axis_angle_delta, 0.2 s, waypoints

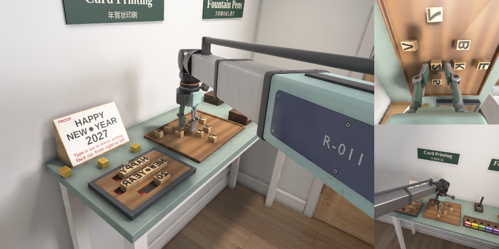R 184 -786 34, 0 0 -100, -73 68 0, 36. Base. Camera 294 6 434, -12 -89 -44, -99 11 5

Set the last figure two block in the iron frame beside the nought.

position: 0.0 0.0 -0.2; gripper: 0.0
base: 0.0 0.0 0.0
